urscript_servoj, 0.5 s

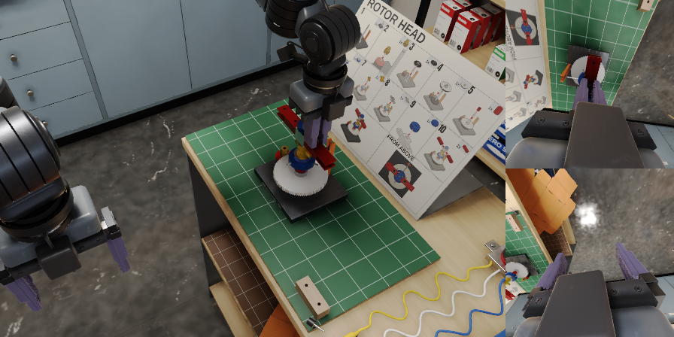R joints -17 7 -18 119 7 -101 12, 313 -168 1127, 0 0 -100, 0 -100 0, 94. L joints -42 -6 4 120 7 -78 -14, 182 266 1039, 0 0 -100, 0 -100 0, 11. Torso joints 785. Base. Camera 644 -109 1619, -58 31 -75, 48 88 0
servoj([-0.2945, 0.1248, -0.3138, 2.0846, 0.1210, -1.7677, 0.2176]) # right
rq_move(0) # right
servoj([-0.7245, -0.0978, 0.0760, 2.0884, 0.1287, -1.3593, -0.2505]) # left
rq_move(224) # left
set_torso([0.785])
set_base([0.000, 0.000, 0.0000])

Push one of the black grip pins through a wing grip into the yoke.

servoj([-0.7214, -0.1011, 0.0792, 2.0772, 0.1261, -1.3505, -0.2520]) # left
rq_move(254) # left
set_base([0.000, 0.000, 0.0001])
